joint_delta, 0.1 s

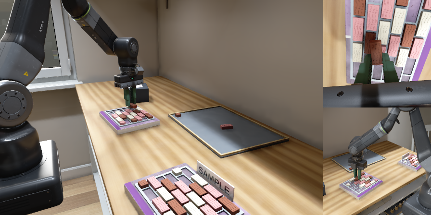R joints -35 37 94 0 49 109, 473 208 70, 0 -1 -100, -96 -28 0, 17. Torso joints 394. Base. Camera 191 -702 370, 40 86 -32, 90 -43 -2

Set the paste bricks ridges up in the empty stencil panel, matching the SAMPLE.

R456501516508479621483 B500500500
